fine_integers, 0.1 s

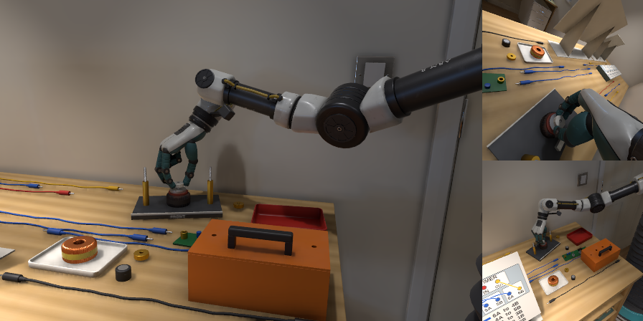R 570 -553 889, 0 0 -100, 93 36 0, 18, tips 15 30 124, 24 63 126, 6 64 125, -10 43 56, -22 42 51. Base. Camera 454 262 1138, -4 -97 -23, -100 3 3
56980,-55294,88933,17762,25878,-18,1839,1508,2992,12440,2415,6312,12552,628,6351,12523,-1011,4265,5595,-2187,4172,5091,0,0,0

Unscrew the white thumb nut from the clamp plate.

57001,-55304,88900,17877,25824,-12,488,1501,3155,12438,2388,6193,12558,629,6248,12525,-1019,4271,5587,-2167,4166,5047,5,2,-2
